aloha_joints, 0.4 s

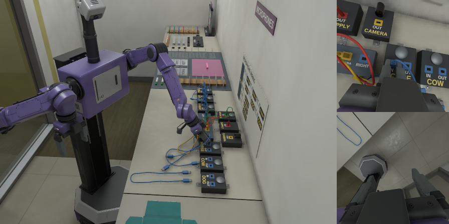R joints 80 98 127 120 -15 -148 86, 346 -429 290, 0 0 -100, 0 -100 0, 94. L joints 122 -12 15 79 -59 -39 112, 658 134 70, 52 27 -81, 47 -88 0, 15. Torso joints 727. Base. Camera 1071 -911 951, -44 71 -54, 85 53 0
[2.125, -0.208, 0.266, 1.386, -1.032, -0.677, 1.953, 0.16, 1.396, 1.704, 2.220, 2.095, -0.253, -2.578, 1.498, 1.00, 0.727, 0.000, 0.000, 0.000]

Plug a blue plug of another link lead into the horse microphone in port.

[2.084, -0.221, 0.252, 1.359, -1.035, -0.671, 1.956, 0.00, 1.394, 1.700, 2.221, 2.091, -0.253, -2.581, 1.501, 1.00, 0.727, 0.000, 0.000, 0.000]
